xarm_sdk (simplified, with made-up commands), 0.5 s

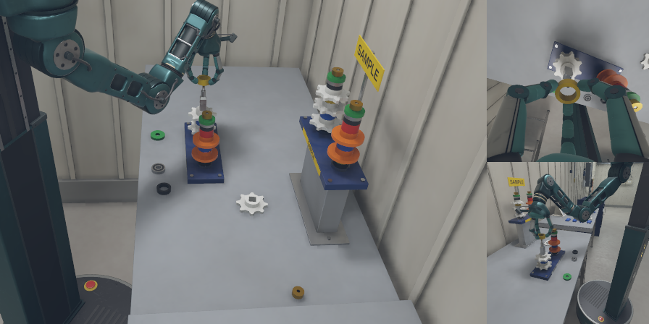R 196 519 233, 1 -1 -100, 31 -95 1, 38, tips 0 -27 152, 23 13 152, -24 14 152. Base. Camera 728 -744 995, -22 75 -62, 93 35 9
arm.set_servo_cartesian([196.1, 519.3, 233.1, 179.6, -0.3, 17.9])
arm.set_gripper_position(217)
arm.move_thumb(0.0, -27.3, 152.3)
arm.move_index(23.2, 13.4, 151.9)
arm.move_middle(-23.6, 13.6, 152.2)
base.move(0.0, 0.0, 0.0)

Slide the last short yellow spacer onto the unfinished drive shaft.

arm.set_servo_cartesian([196.7, 519.7, 208.7, 179.9, 0.1, 17.9])
arm.set_gripper_position(128)
arm.move_thumb(0.0, -22.2, 150.8)
arm.move_index(17.2, 8.4, 150.0)
arm.move_middle(-17.6, 8.6, 149.4)
